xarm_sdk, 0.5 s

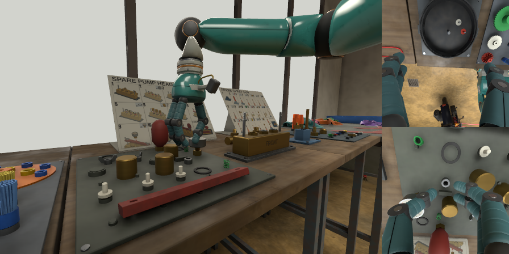R 483 -266 60, 0 2 -100, -18 98 2, 27, tips 0 -23 146, 12 22 147, -12 21 147. L 401 484 192, 0 0 -100, 0 -100 0, 126, tips 0 75 145, 12 -74 147, -12 -74 147. Base. Head -34 6. Camera 162 -52 127, 82 -56 -10, -57 -82 0
right.set_servo_cartesian([482.7, -265.9, 60.2, 178.6, 0.1, -169.9])
right.set_gripper_position(182)
right.move_thumb(0.0, -22.6, 145.6)
right.move_index(11.5, 21.6, 146.9)
right.move_middle(-11.5, 21.4, 146.6)
left.set_servo_cartesian([400.6, 484.3, 191.8, -179.9, 0.1, 0.0])
left.set_gripper_position(850)
left.move_thumb(0.0, 75.1, 145.4)
left.move_index(11.5, -74.1, 146.5)
left.move_middle(-11.5, -74.1, 146.5)
base.move(0.0, 0.0, 0.0)
head.move(-34.5, 5.8)

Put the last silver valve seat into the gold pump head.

right.set_servo_cartesian([483.5, -266.6, 42.9, 178.2, -0.2, -170.0])
right.set_gripper_position(137)
right.move_thumb(0.0, -20.3, 145.4)
right.move_index(11.5, 19.3, 146.8)
right.move_middle(-11.5, 20.1, 146.4)
left.set_servo_cartesian([400.8, 483.9, 192.0, -179.9, 0.1, 0.0])
base.move(0.0, -0.1, 0.0)
